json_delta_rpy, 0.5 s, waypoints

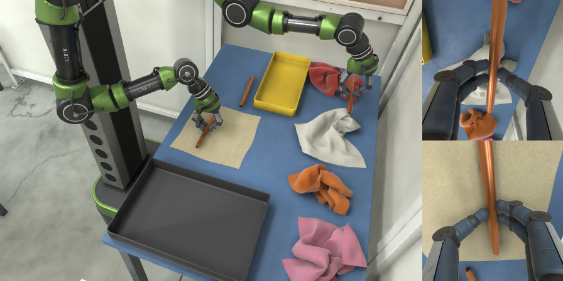R 358 -51 19, 0 0 -100, -100 0 0, 9, tips 0 -14 145, 12 12 146, -12 12 146. L 795 179 132, 0 0 -100, 100 6 0, 8, tips 0 14 145, 12 -12 146, -12 -11 146. Base. Camera 672 -813 892, -24 61 -75, 93 37 0

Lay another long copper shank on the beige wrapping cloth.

{"right": {"position": {"x": -0.1, "y": 0.0, "z": -1.7}, "rotation": {"roll": -0.2, "pitch": 0.1, "yaw": 0.4}, "grip": 0.00, "thumb": {"thumb_x": 0.0, "thumb_y": 21.0, "thumb_z": -10.0}, "index": {"index_x": 0.0, "index_y": -16.7, "index_z": -7.8}, "middle": {"middle_x": 0.0, "middle_y": -15.4, "middle_z": -6.4}}, "left": {"position": {"x": -0.1, "y": 0.5, "z": 0.9}, "grip": 0.00, "thumb": {"thumb_x": 0.0, "thumb_y": -21.3, "thumb_z": -10.6}, "index": {"index_x": 0.0, "index_y": 12.7, "index_z": -5.4}, "middle": {"middle_x": 0.0, "middle_y": 16.5, "middle_z": -8.0}}, "base": {"forward": -0.1, "left": -0.1, "turn_left": 0.0}}
